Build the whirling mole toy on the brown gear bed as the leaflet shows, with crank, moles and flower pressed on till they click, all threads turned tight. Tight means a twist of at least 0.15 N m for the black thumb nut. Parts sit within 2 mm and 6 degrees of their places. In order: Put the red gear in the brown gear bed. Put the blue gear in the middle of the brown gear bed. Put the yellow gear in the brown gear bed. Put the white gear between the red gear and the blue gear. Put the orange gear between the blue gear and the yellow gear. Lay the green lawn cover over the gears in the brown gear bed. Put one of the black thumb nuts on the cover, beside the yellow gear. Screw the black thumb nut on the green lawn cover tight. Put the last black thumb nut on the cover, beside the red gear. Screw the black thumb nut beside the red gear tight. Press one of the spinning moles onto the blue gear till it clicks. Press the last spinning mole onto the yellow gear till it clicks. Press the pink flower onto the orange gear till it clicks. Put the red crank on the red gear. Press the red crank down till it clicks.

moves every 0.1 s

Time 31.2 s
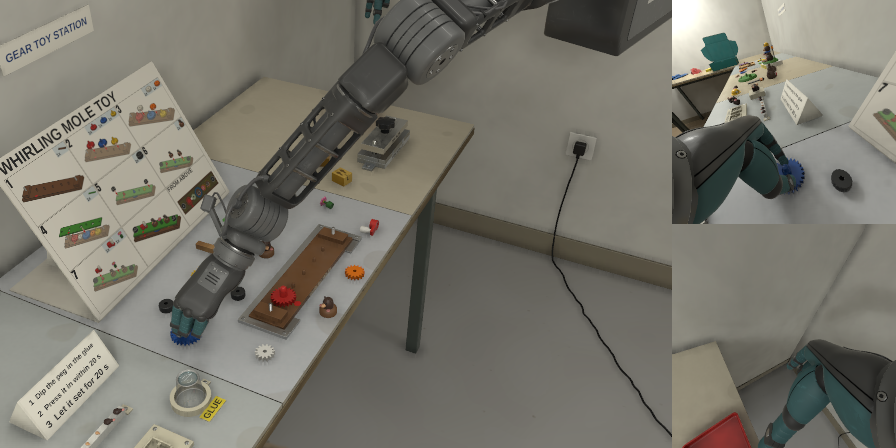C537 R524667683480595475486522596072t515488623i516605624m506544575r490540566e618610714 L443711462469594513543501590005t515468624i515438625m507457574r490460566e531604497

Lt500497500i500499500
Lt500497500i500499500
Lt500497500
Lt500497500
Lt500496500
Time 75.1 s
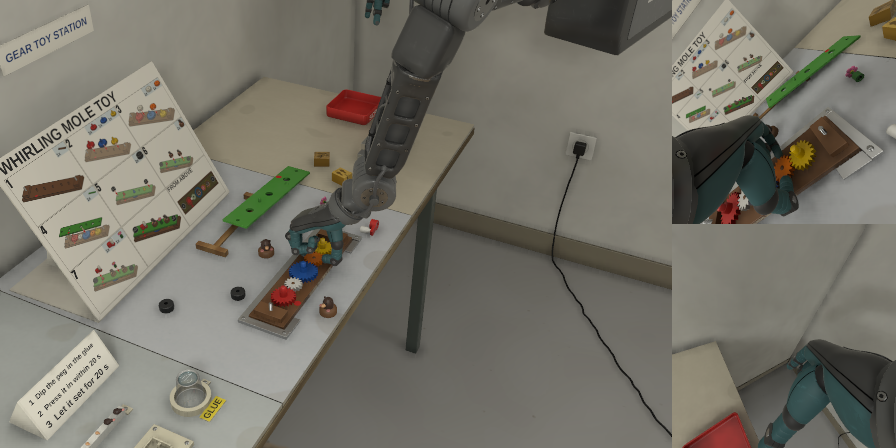C537 R524667683480595475486522596072t515488623i516605624m506544575r490540566e618610714 L493714506494599487591500458017t516476607i517431608m507456568r490459560e541582490

L500499500t500504500i500497500e505500497
L500492503500501500500t499506501i499494500e507495497
L500485505t499506500i499493500m500500503r500501502
L500484505m500501504r500501504
L499488504501500499500t500501499m500501505r500501504
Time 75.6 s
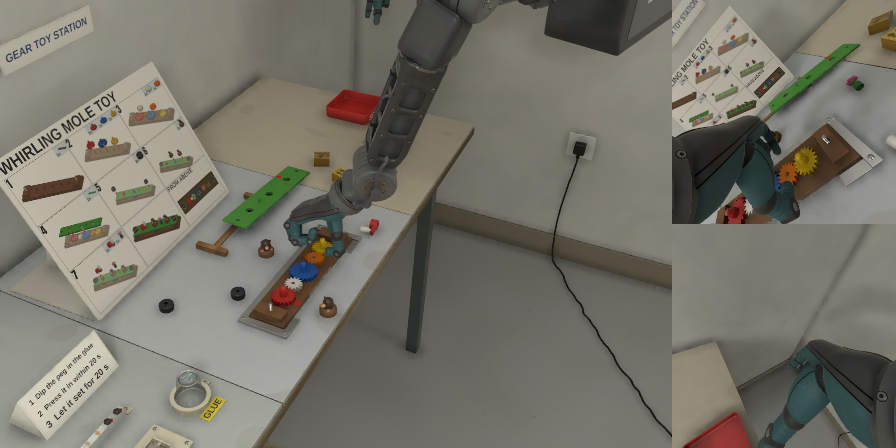C537 R524667683480595475486522596072t515488623i516605624m506544575r490540566e618610714 L493710508493599487590500457027t516483607i516424608m507456570r490459562e544578489

L499493503r500500503
Lr500500502
hold
Lm500500501
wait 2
Lt500501501i500499502
Lt502505508i500493510m499499511
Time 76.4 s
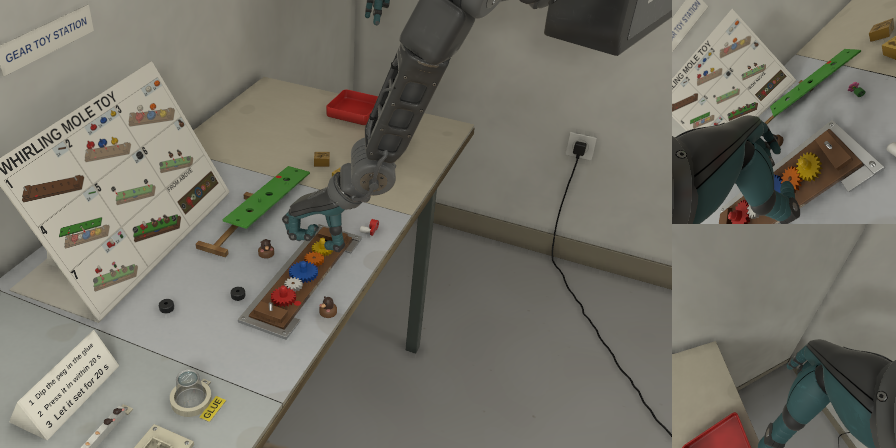C537 R524667683480595475486522596072t515488623i516605624m506544575r490540566e618610714 L492708508494599488590500457028t516483607i516423608m507457574r490460566e545577489

Lt503514515i502482516m498488532
Lt499523515i505476513m499458547
Lt499523509i507481506m500445539
Lt498515502i506491501m502450518
Lt499506500i503496500m502472503
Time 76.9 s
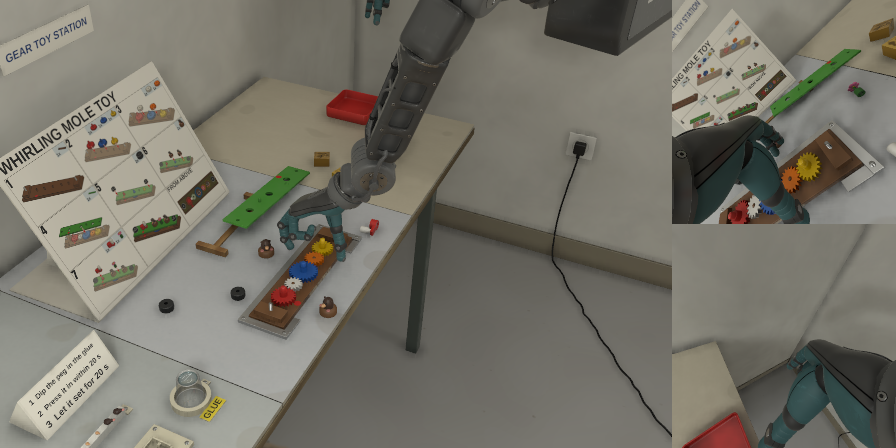C537 R524667683480595475486522596072t515488623i516605624m506544575r490540566e618610714 L492708508494599488590500457094t516509624i522396624m506405626r490460566e545577489

Lt499503499
hold
hold
L500493501t500486501i500515501m500511499
L499487502t500484501
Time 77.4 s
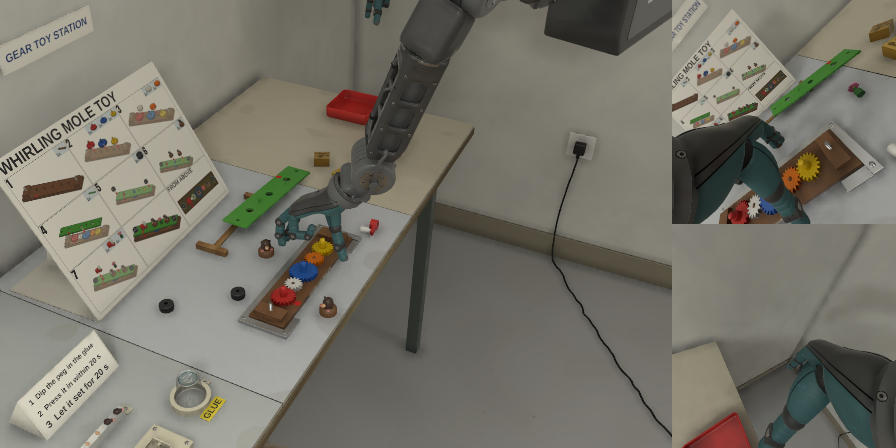C537 R524667683480595475486522596072t515488623i516605624m506544575r490540566e618610714 L492707509494599488590500457096t515511623i523398625m507397626r490460566e545576489

L498484504t500486501i500513500m500511499
L496484507m500505500
L495487511i500503500m500505500
L494490514t500499498m500505500
L491494519t500502500i500504500m500505500
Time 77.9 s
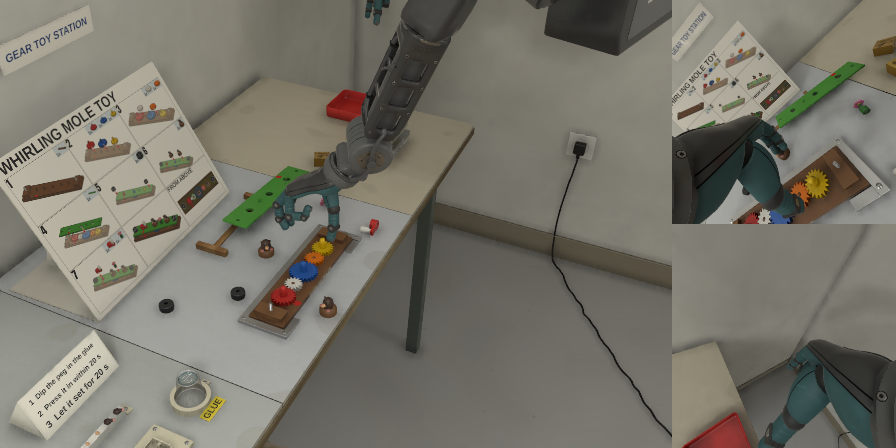C537 R524667683480595475486522596072t515488623i516605624m506544575r490540566e618610714 L490700513494599488591500458070t515496624i523411625m507410625r490460566e546570491

L489496524501501499500t500499500i501501500m500502500
L485498532
L483499537i500499500
L483500537
L485500533501500500500
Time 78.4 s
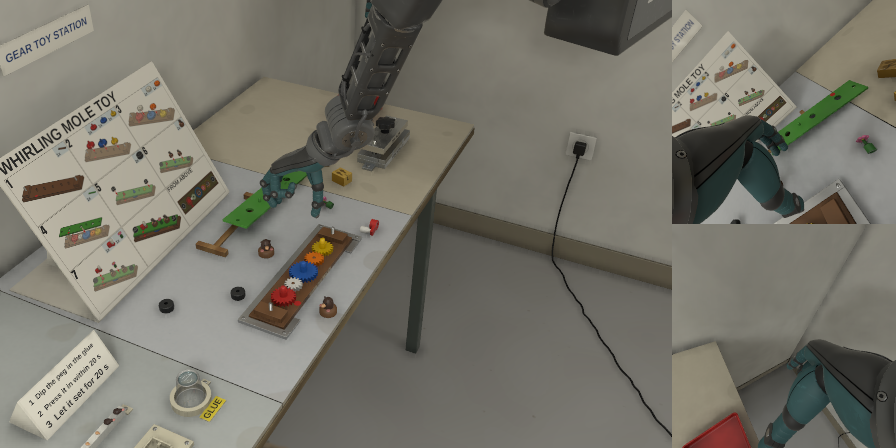C537 R524667683480595475486522596072t515488623i516605624m506544575r490540566e618610714 L482699530495599488590499457067t515495624i524413625m507412625r490460566e536570498

L486500529e479501519
L485499528e474495529
L485500529500500499500e472493536
L485500530501500499500e473493539
L486500530e474494543
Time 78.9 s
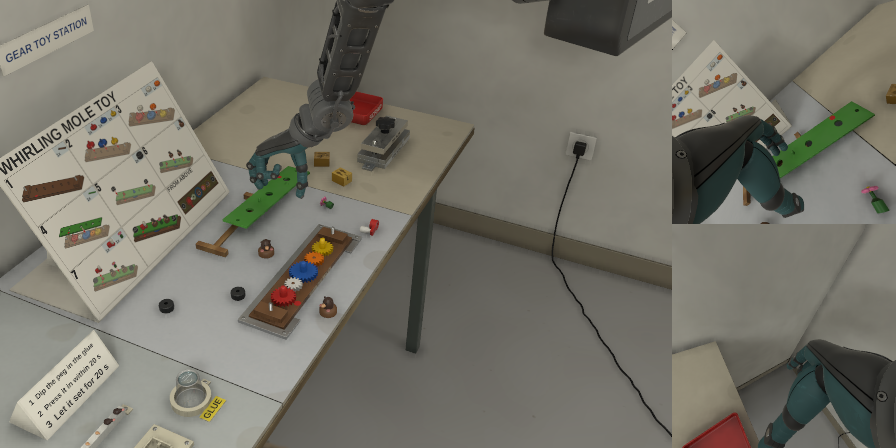C537 R524667683480595475486522596072t515488623i516605624m506544575r490540566e618610714 L474699545496599489590499457067t515495624i523413625m507412625r490460566e523568514

L486501531e477495544
L487504528e481499539
L490506522501501499500e486502530
L493508515e489506521
L496511509500500500500
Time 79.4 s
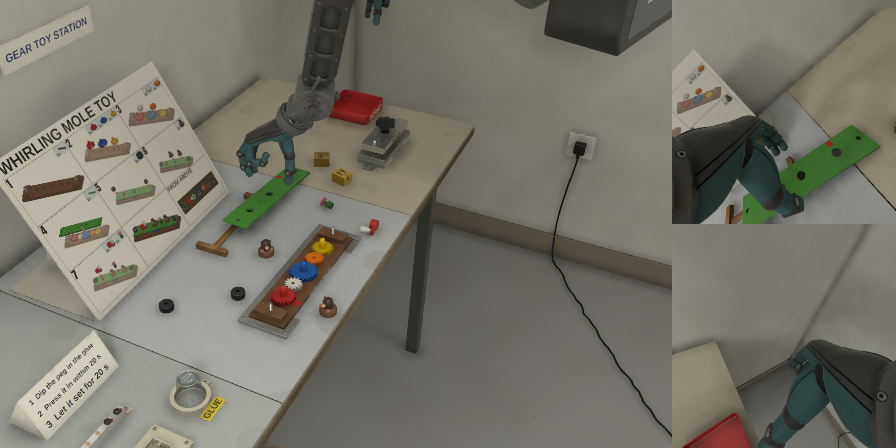C537 R524667683480595475486522596072t515488623i516605624m506544575r490540566e618610714 L468701559497600491590499456067t515495624i523412625m507412625r490460566e514568532

L498513504
L499513501
L500509499
hold
hold
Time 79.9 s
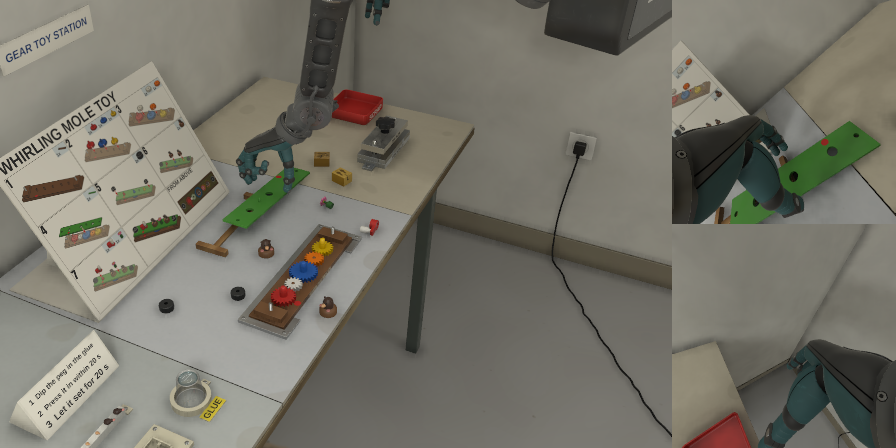C537 R524667683480595475486522596072t515488623i516605624m506544575r490540566e618610714 L468706560496599491590499456067t515495624i523412625m507412625r490460566e512573534

hold
L499504499
L497508499
L497510499
L498509499
L499509499
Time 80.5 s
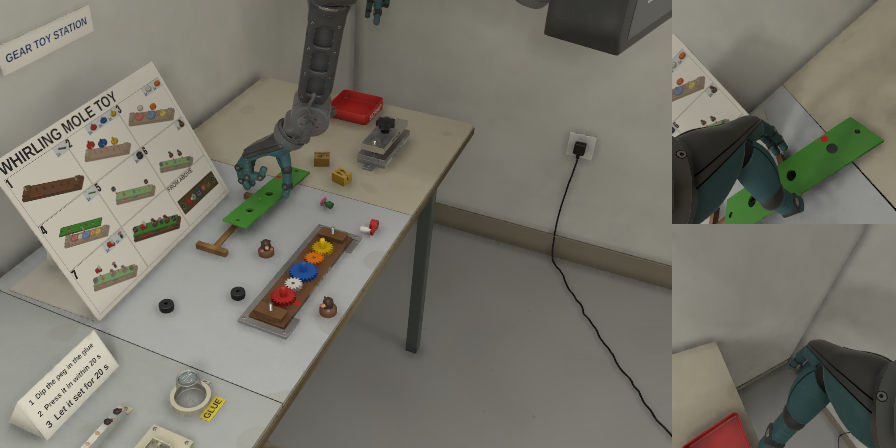C537 R524667683480595475486522596072t515488623i516605624m506544575r490540566e618610714 L467710559497599491590499456067t515495624i523412625m507412625r490460566e511576533

L500509499500500501500
L500506500
hold
Lt500495500i500506500m500505502
hold
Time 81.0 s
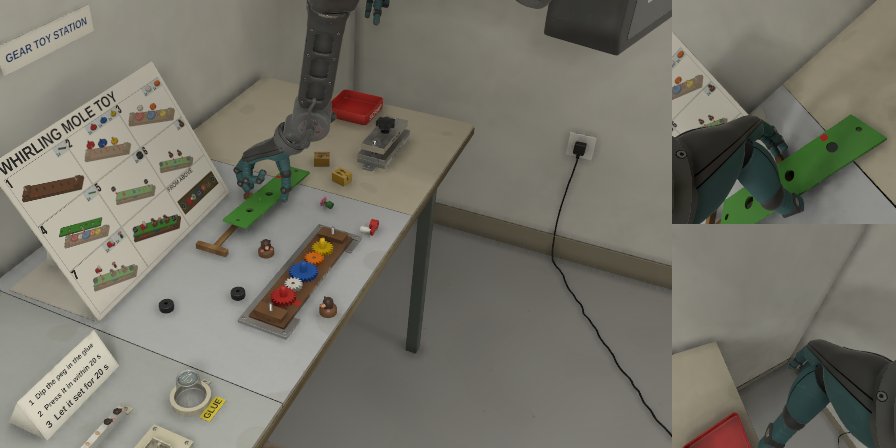C537 R524667683480595475486522596072t515488623i516605624m506544575r490540566e618610714 L466711559494599491590501456065t515494624i523414625m507415624r490460566e510578533

Lt499500500
Lt500502500i500505500m500505501
Li500505500
Li500505500
Lt500501500i500505500m500505501
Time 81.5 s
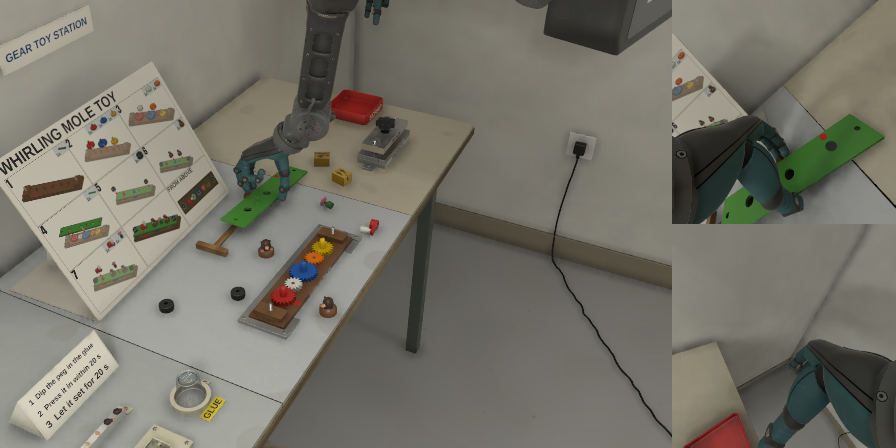C537 R524667683480595475486522596072t515488623i516605624m506544575r490540566e618610714 L466711560494599491590502456058t515493624i523422625m507417625r490460566e510578533

Li500504500
Li500505500
Li500504500m499500500
Li500505500
Lt500496500i500501500m500502500
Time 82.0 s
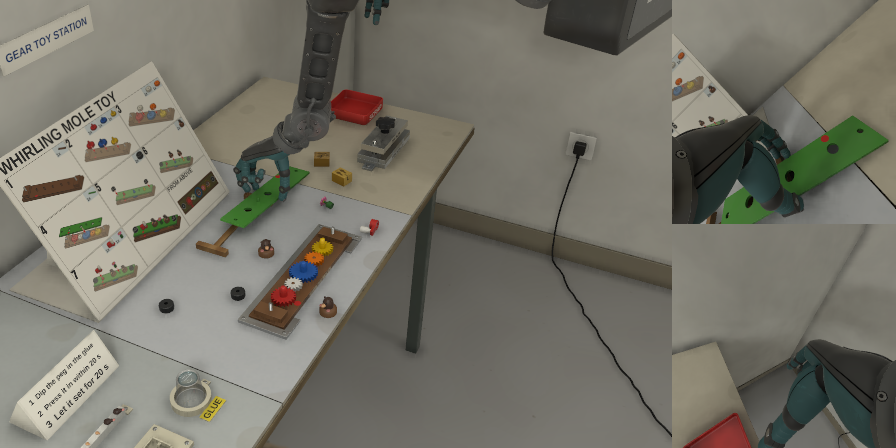C537 R524667683480595475486522596072t515488623i516605624m506544575r490540566e618610714 L466711560494599491590502456057t515494624i524428625m506417625r490460566e510578533

Lt500489500i500503499m500506500r500500498
Lt501482499i499506498m500509499r500500497
Lt501482499i499508498m500510499
Lt501482498i499511498m500508499r500500497
Lt502483498i499514497m500504500r500500497
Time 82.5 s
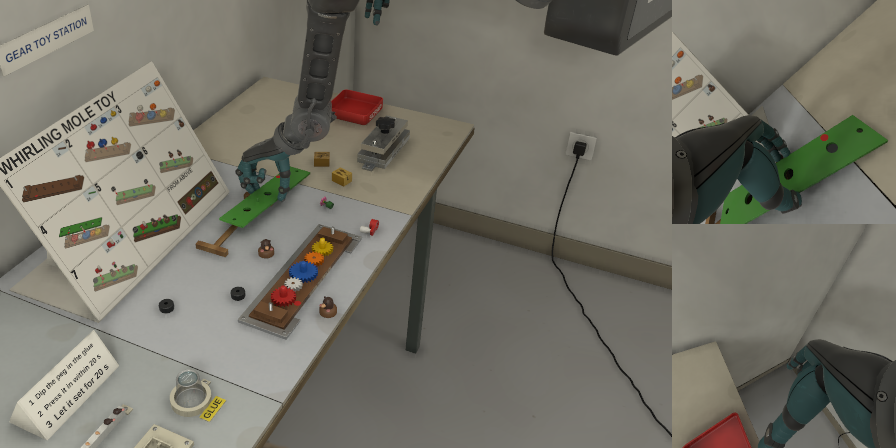C537 R524667683480595475486522596072t515488623i516605624m506544575r490540566e618610714 L466711559495599491590501456049t514490624i524426625m506425623r490460563e510578533

Lt502482498i499515497
Lr500500497
Le499501503
Le497498512
Lr500499498e495497521
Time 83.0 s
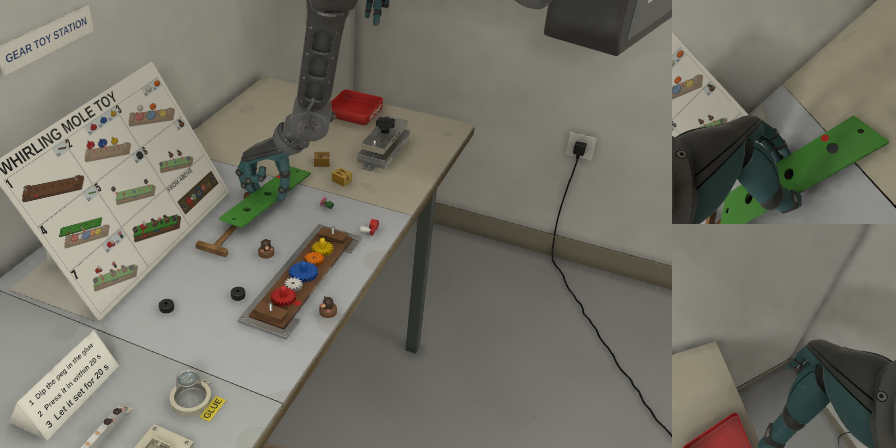C537 R524667683480595475486522596072t515488623i516605624m506544575r490540566e618610714 L466711559495599491590501456049t514489624i524427625m506425624r490460559e510578535

Le494498527
L503502498e495498526
L503495498t503482498r500499499e499492515
L503488498e503487504
L502481498500500499500t501486499i499510499m500505500r500499499e506482500
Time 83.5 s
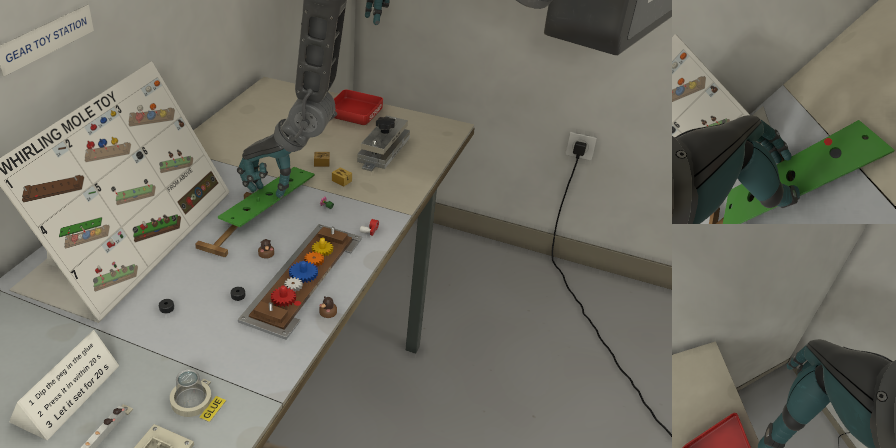C537 R524667683480595475486522596072t515488623i516605624m506544575r490540566e618610714 L467709559495599491590500456038t515482624i524432624m506427624r490458557e509574544

L501478498t501489499i499508499m500505500e508479497
L501479496500502500500t500492498i499505500m500508499
L503483492500505500500t499505502i501496502m500498502r500501502
L504490491500506500500t499501502i501499502m500502502r500502510
L502496495t499501502i501500502m500502502
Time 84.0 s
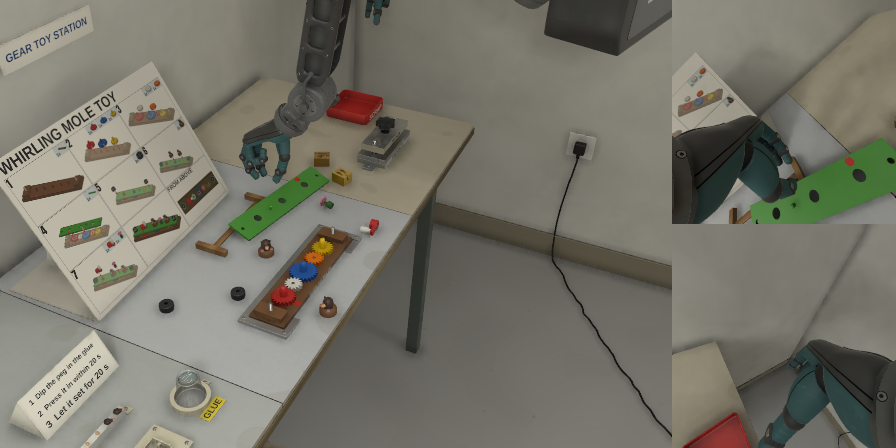C537 R524667683480595475486523596072t515488623i516605624m506544575r490540566e618610714 L468699556495600491587500451025t515474624i524438625m506431625r490459559e513565538

Lt500495500i500504500m500505500
Lt500494500i500506500m500505500
L500500500t500499500i500502500m500500499
Lt500514500i500481500m500487500
Lt500525500i500469500m500475500
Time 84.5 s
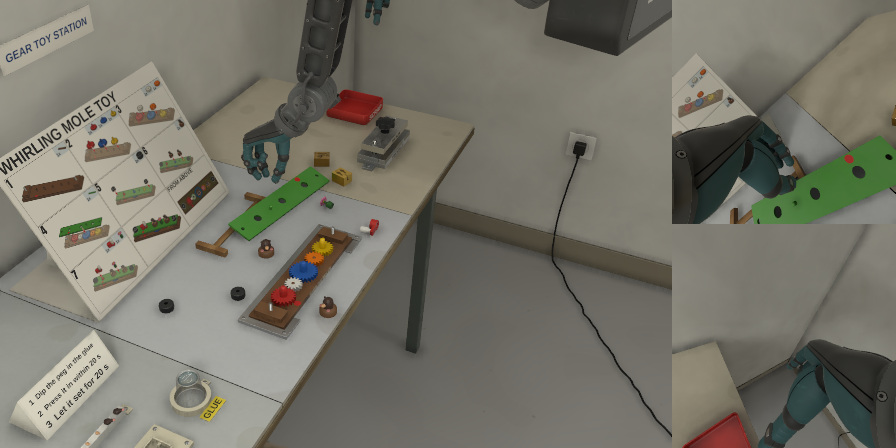C537 R524667683480595475486522596072t515488623i516605624m506544575r490540566e618610714 L468699556495600491587500450021t515472625i524439626m506433625r490459566e513565537

Li500474500
Li500486499
Lm500497500
hold
hold
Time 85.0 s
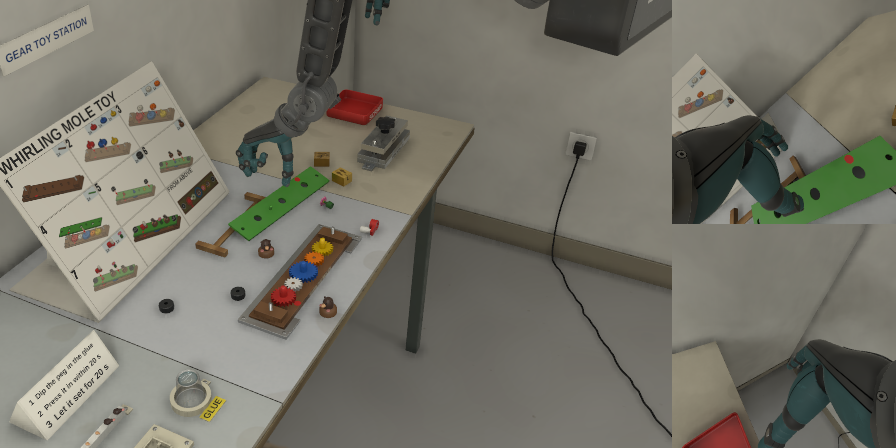C537 R524667683480595475486522596072t515488623i516605624m506544575r490540566e618610714 L468699556495600491587500450067t515494625i524412625m506412625r490459566e513565537

hold
hold
L503504496502502501500t500492500i500509500m500508500
L506508493505504503500t500497500i500502500m500502500
L509511489508505504500t500491499i499504500m500504499r500500498
L510512488510506505500t500496500i500505500m500505500r500501500
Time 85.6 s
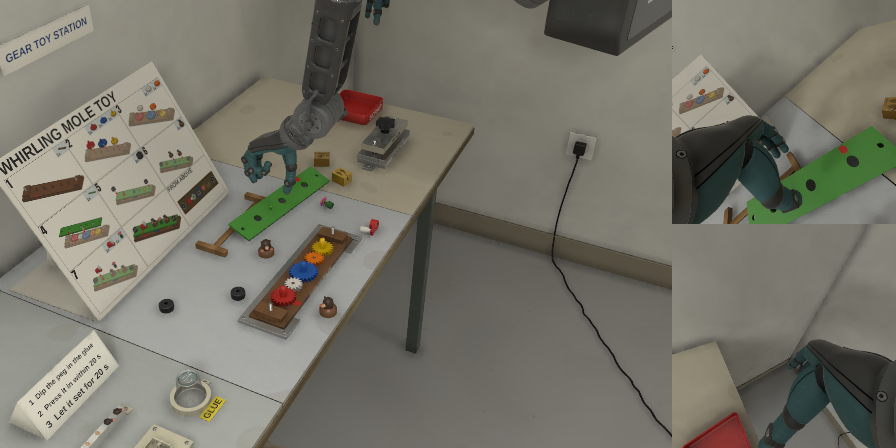C537 R524667683480595475486523596072t515488623i516605624m506544575r490540566e618610714 L471703553491600500584508446055t516487624i524417625m506417625r490459565e515570527

L510512490509506505500i500505500m500505500
L508511493506505503500t499497500i500505500m500505500r500500501
L505509496503503502500t500495500i500502500m500502500
L503509497t500488499i499505500m500504499r500499498
L502509497t500498500i500502500m500502500r499500500
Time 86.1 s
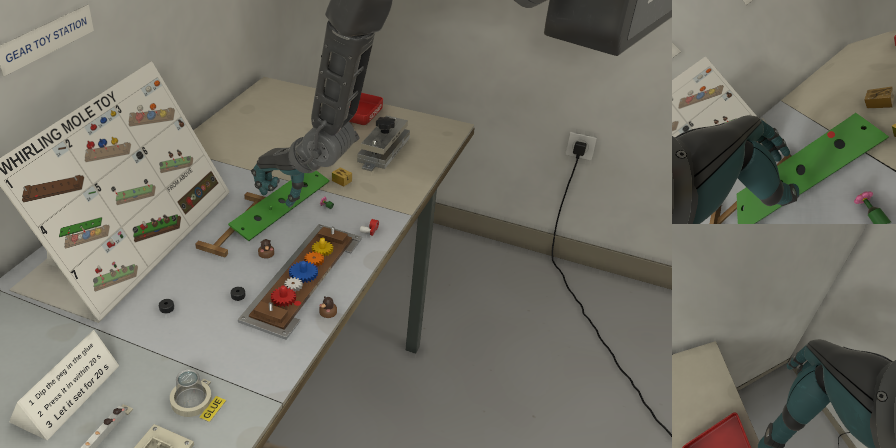C537 R524667683480595475486522596072t515488623i516605624m506544575r490540566e618610714 L474708550487599508579515441039t515478624i523425625m506424625r490459565e519579515

L500508499t500503500i500499500m501500500r500500501
L500506500i500498500m500499500
L500504500m500499500
L500503500
L500503500
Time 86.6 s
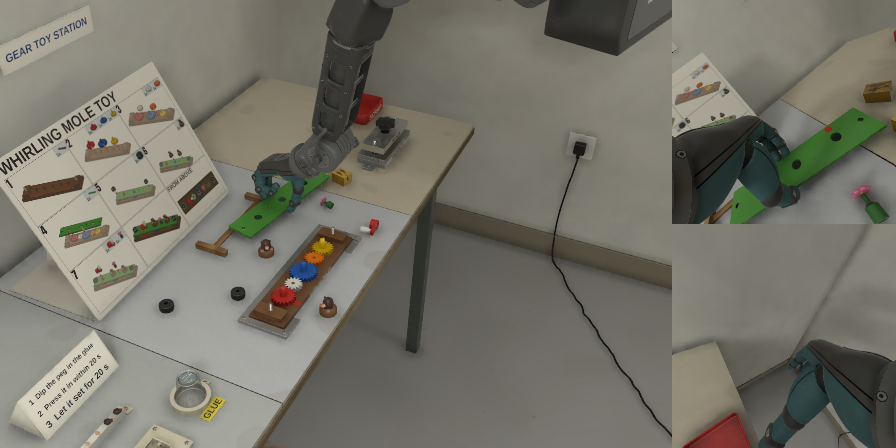C537 R524667683480595475486522596072t515488623i516605624m506544575r490540566e618610714 L474711550487599508579515441045t515483624i523423625m506423625r490460566e519582513

Lm500500501
hold
hold
L498501502
L495501504
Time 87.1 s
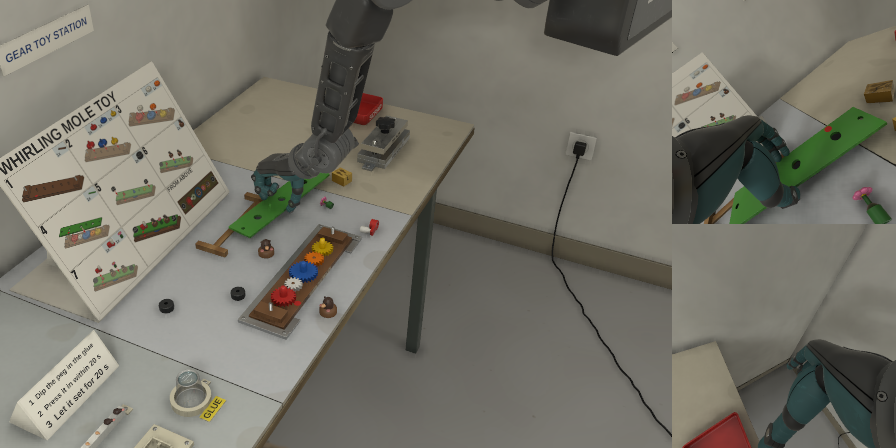C537 R524667683480595475486522596072t515488623i516605624m506544575r490540566e618610714 L473711550486599508579516441045t515484624i523423625m506424625r490460566e519582513

L494501506
L493501506t500499500m500498501
L493501507
L494501506
L494501506
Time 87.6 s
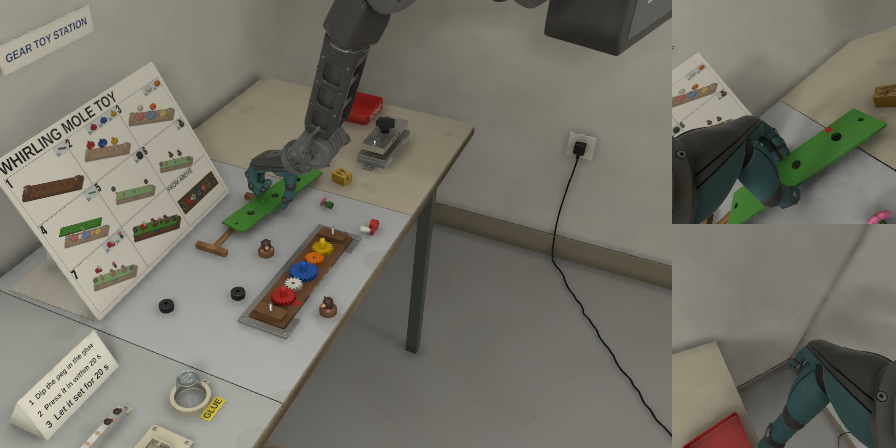C537 R524667683480595475486522596072t515488623i516605624m506544575r490540566e618610714 L470711553486599508579516441045t515484624i523423625m506424625r490460566e519584512

L494501505t500498500m500498501
hold
L499501502
Lt499499500m500498500
hold
Lm500498500
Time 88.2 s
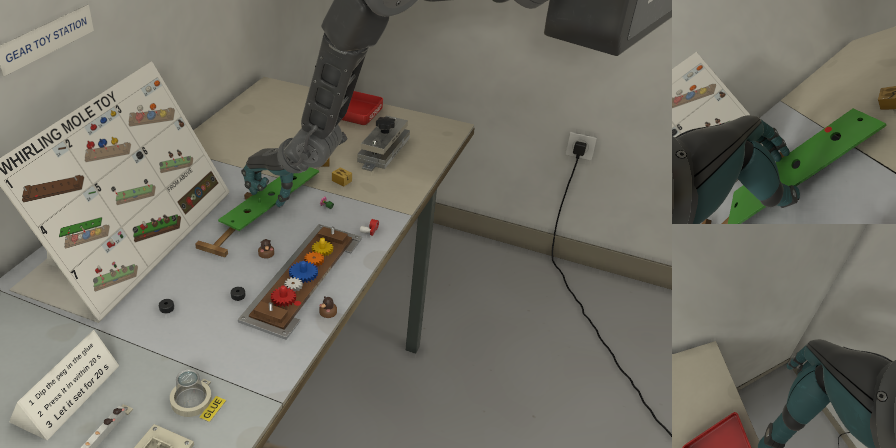C537 R524667683480595475486522596072t515488623i516605624m506544575r490540566e618610714 L468711555487599508579516441045t515483624i523423625m506423625r490460566e519585512

L500498500
L500496500t500506500i500494500m500492500
L500493501499500499500t501512500i500489500m500489500
L501492501498499498500m500492500
L500492503496499498500
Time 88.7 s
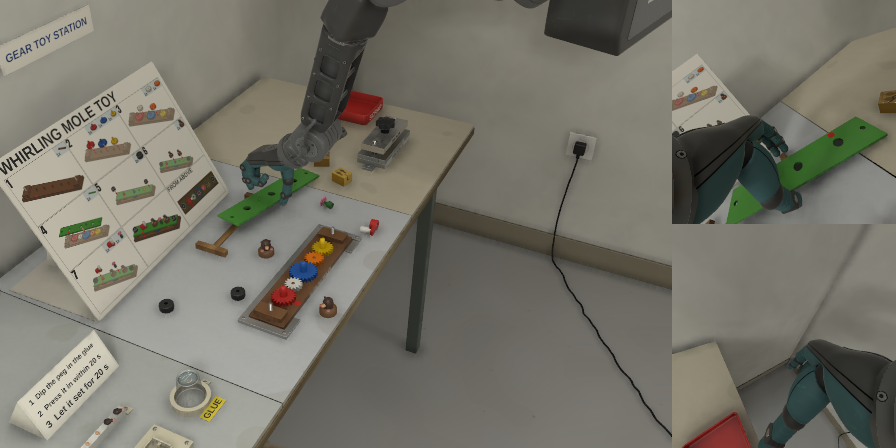C537 R524667683480595475486522596072t515488623i516605624m506544575r490540566e618610714 L468708555488599507580514442064t515492624i523414625m506413625r490460566e518581514

L501495505495499497500t500502500
L502497509494499497500
L503498512493499497500
L503499513493499496500
L504500514494499496500
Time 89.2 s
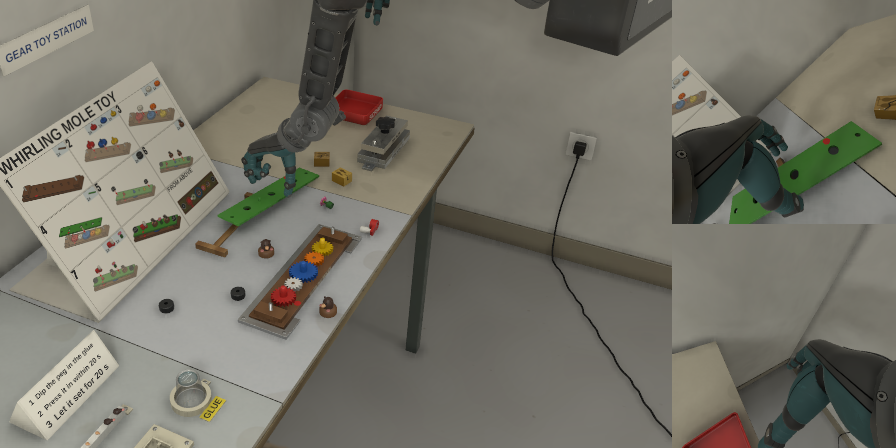C537 R524667683480595475486522596072t515488623i516605624m506544575r490540566e618610714 L470706559493600495582503442067t515494624i523412625m506412625r490460566e513574528

L503500509496500497500
L502500503498500499500
L500500500
hold
hold
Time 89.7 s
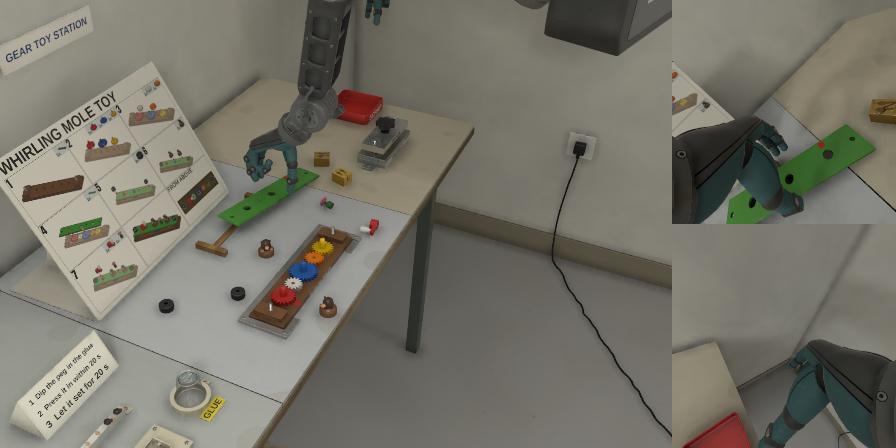C537 R524667683480595475486522596072t515488623i516605624m506544575r490540566e618610714 L470706561495600492582499443067t515494624i523412625m506412625r490460566e511572535

L498504499
L497508498500501501500
L498509499
L498509499
L499509500501501500500
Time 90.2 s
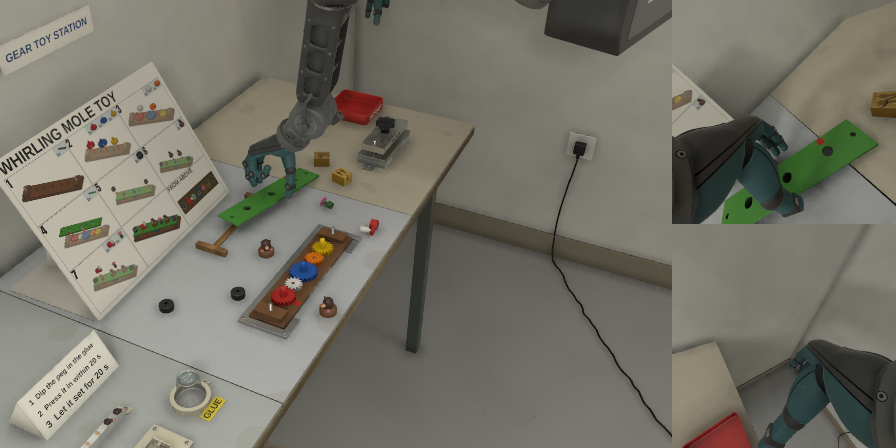C537 R524667683480595475486522596072t515488623i516605624m506544575r490540566e618610714 L469710561495600492581500442067t515494624i523412625m506412625r490460566e510576534

L500509499
L500505500500500500500
hold
hold
Lt500495500i500505500m500505500
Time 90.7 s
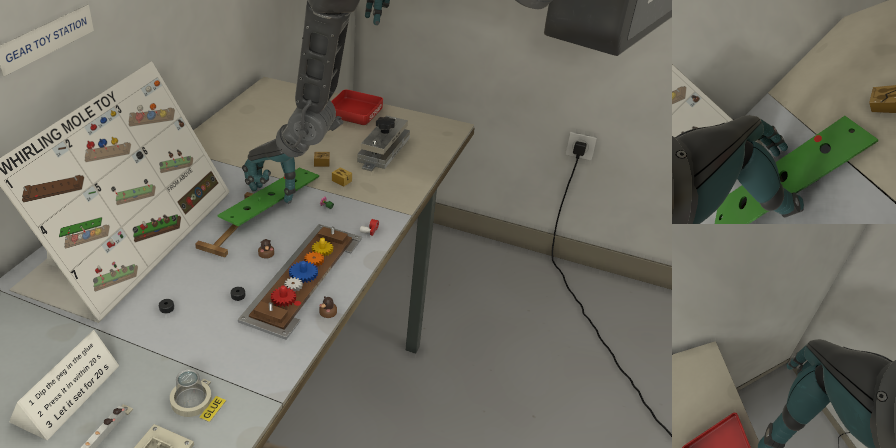C537 R524667683480595475486522596072t515488623i516605624m506544575r490540566e618610714 L469712561495600492581500441067t515494624i523412625m506412625r490460566e510578533

hold
Lt500495500i500505500m500505500
Lt500496500i500505500m500505500
Lt500496500i500505500m500505500
Lt500496500i500505500m500505500
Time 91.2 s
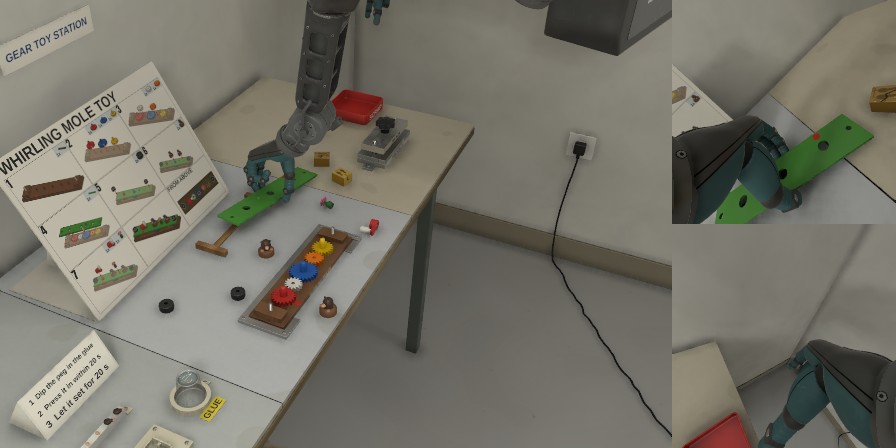C537 R524667683480595475486522596072t515488623i516605624m506544575r490540566e618610714 L469712561495600492581500441053t515488624i523420625m506420625r490460566e510578533

Lt500501500i500505500m500505500
Lt500497500i500501500m500501500
Lt500489499i500503500m500503499r500500498
Lt501481498i500505499m500505498r500500497
Lt501481498i499507499m500507498
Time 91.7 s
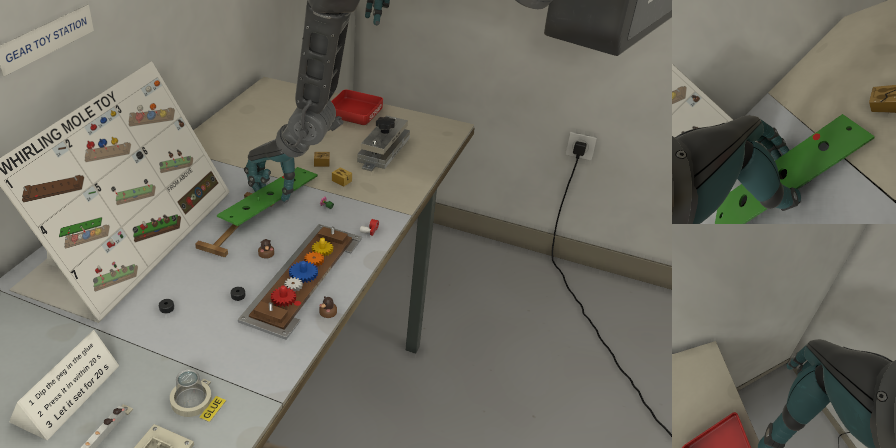C537 R524667683480595475486522596072t515488623i516605624m506544575r490540566e618610714 L469712561495600492581500441049t515486624i524421625m506421625r490460564e510578533

Li499510499m500510498r500500497
Lt501482497r500500497
hold
Lr500500497
L500499500
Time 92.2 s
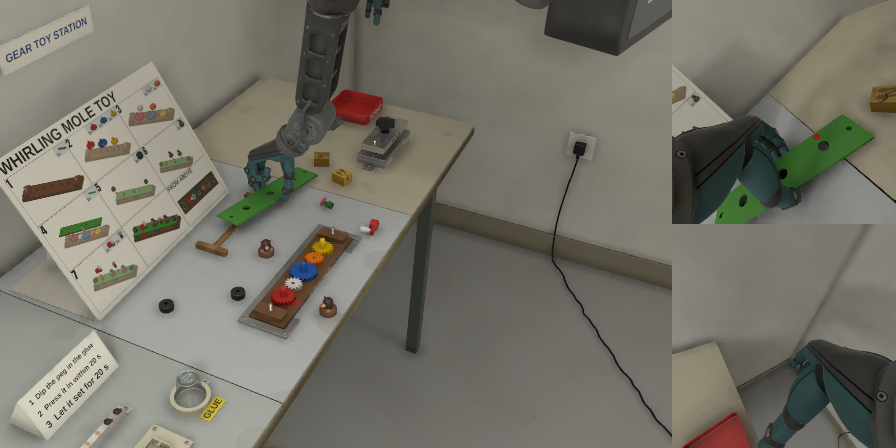C537 R524667683480595475486522596072t515488623i516605624m506544575r490540566e618610714 L469712561495600492581500441049t515486625i523422626m506422625r490459560e510578533

L500493500
L500486500r500499497
L500479499
L500477498
L501479495500502500500r500499499
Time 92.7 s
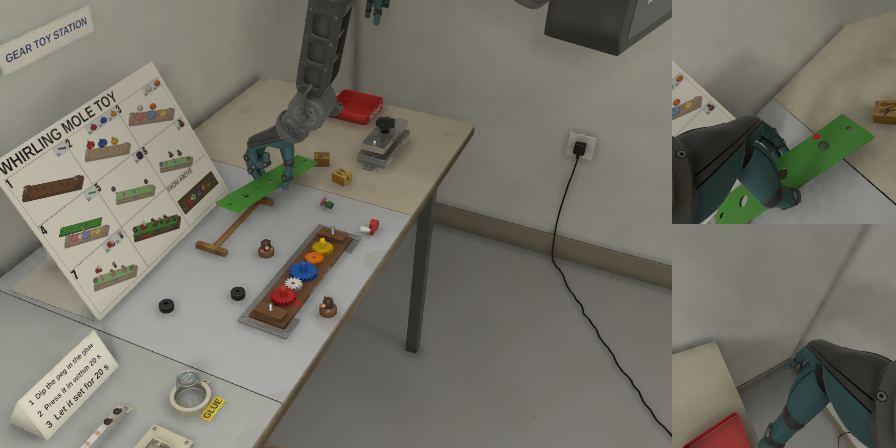C537 R524667683480595475486522596072t515488623i516605624m506544575r490540566e618610714 L469703560494600492581500441049t515486625i523422626m506422625r490458557e512571533

L503482492500504500500
L504486487500508500500
L504490484500512500500
L503495486501513500500
L503498490501512499500
